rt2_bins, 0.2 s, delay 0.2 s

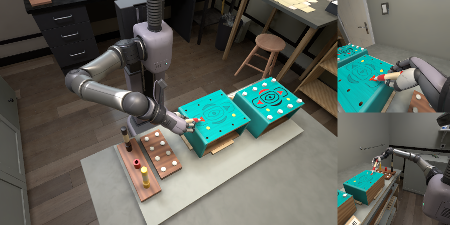R 542 -120 190, -13 74 -66, 98 17 0, 12, tips 13 26 104, 20 50 105, 6 50 105, -8 36 47. Base. Camera 800 -374 708, -50 33 -80, 49 87 4

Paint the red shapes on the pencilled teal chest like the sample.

0 125 128 127 128 128 128 255 128 128 128 128 128 128 128 128 128 128 128 128 128 128 128
